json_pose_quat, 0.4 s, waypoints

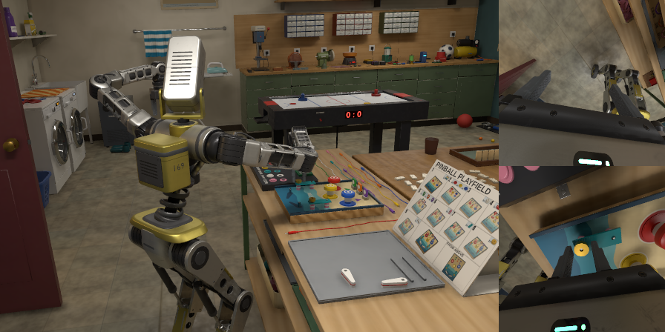R 545 -141 90, 0 0 -100, 71 -70 0, 34. L 294 448 359, 0 0 -100, 0 -100 0, 110. Base. Camera -912 -1145 748, 71 63 -32, 65 -76 -3
{"right": {"position": [0.545, -0.141, 0.090], "rotation": [0.000, 0.922, 0.387, -0.001], "gripper": 0.034}, "left": {"position": [0.294, 0.448, 0.359], "rotation": [0.000, -1.000, 0.000, 0.000], "gripper": 0.110}, "base": [0.000, 0.000, 0.000]}

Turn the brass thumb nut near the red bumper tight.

{"right": {"rotation": [0.001, 0.662, 0.750, 0.000]}}
